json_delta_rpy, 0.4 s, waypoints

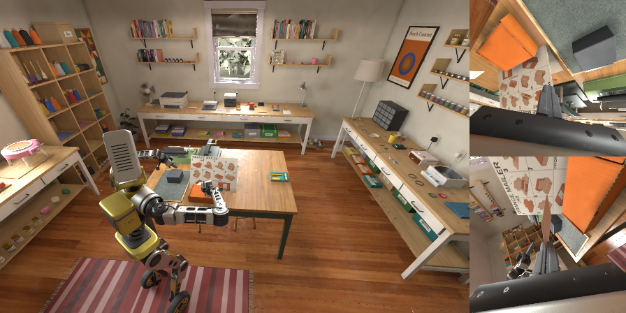R 460 -85 244, 30 88 -36, -25 -29 -92, 0. L 466 226 264, 55 -15 -82, 26 97 0, 0. Base. Camera -264 -918 1234, 66 49 -56, 60 -80 0

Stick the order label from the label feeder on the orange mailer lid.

{"right": {"position": {"x": 58.3, "y": 41.4, "z": -95.7}, "rotation": {"roll": 11.0, "pitch": -3.5, "yaw": 1.9}}, "left": {"position": {"x": 0.3, "y": 0.0, "z": -0.2}, "grip": 0.03}, "base": {"forward": 0.2, "left": 0.0, "turn_left": 0.0}}
